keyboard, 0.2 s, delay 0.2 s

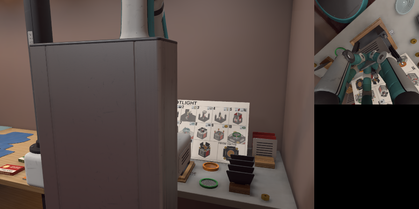R 26 251 930, 1 100 1, 38 -1 93, 9, tips 0 -10 145, 11 -3 147, 7 12 147, -7 12 147, -10 -3 148. Base. Camera 1262, 0 17 99, 100 1 0

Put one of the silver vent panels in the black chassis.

> f2 x9
